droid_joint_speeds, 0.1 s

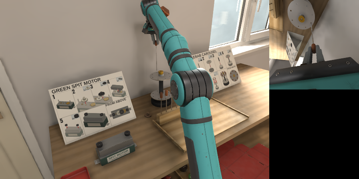R joints 9 22 46 -13 91 33, 881 -187 402, 28 -28 -92, 70 71 0, 14. Base. Camera -115 295 651, 85 -27 -46, -34 -94 -8

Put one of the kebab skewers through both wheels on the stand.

[0.00, -0.05, 0.18, 0.00, -0.12, 0.03, 1.00, 0.000, 0.000, 0.00]
